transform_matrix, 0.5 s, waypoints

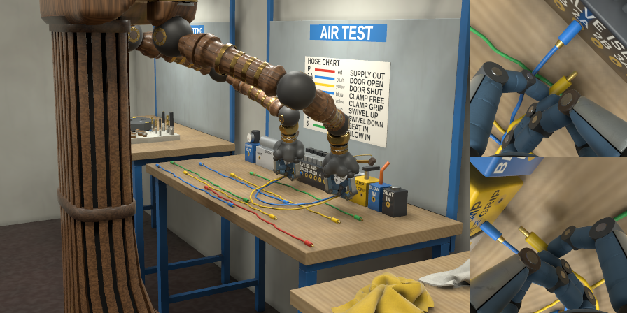R 676 -346 39, 20 12 -97, -98 2 -20, 0, tips 0 35 115, 11 1 157, 0 -6 140, -11 0 157. L 673 8 40, 20 30 -93, 98 -6 19, 0, tips 0 -34 115, 11 -1 158, 0 7 139, -12 -1 158. Base. Camera -643 -2087 628, 45 87 -20, 89 -46 0
right matrix: 0.008 -0.979 0.204 0.676 -0.993 0.017 0.121 -0.346 -0.122 -0.203 -0.971 0.039; gripper: 0.000; thumb: 0.000 0.035 0.115; index: 0.011 0.001 0.157; middle: 0.000 -0.006 0.140; ring: -0.011 0.000 0.157
left matrix: -0.002 0.979 0.204 0.673 0.951 -0.061 0.303 0.008 0.309 0.194 -0.931 0.040; gripper: 0.000; thumb: 0.000 -0.034 0.115; index: 0.011 -0.001 0.158; middle: 0.000 0.007 0.139; ring: -0.012 -0.001 0.158
base: 0.000 0.000 0.000

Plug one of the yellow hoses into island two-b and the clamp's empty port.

right matrix: 0.002 -0.989 0.147 0.707 -0.993 0.016 0.121 -0.343 -0.122 -0.146 -0.982 0.027; thumb: 0.000 0.033 0.118; index: 0.006 0.001 0.153; middle: 0.000 -0.011 0.134; ring: -0.005 0.000 0.153
left matrix: -0.004 0.990 0.143 0.704 0.951 -0.041 0.306 0.012 0.309 0.138 -0.941 0.026; thumb: 0.000 -0.033 0.118; index: 0.005 -0.001 0.154; middle: 0.000 0.011 0.134; ring: -0.006 -0.001 0.154
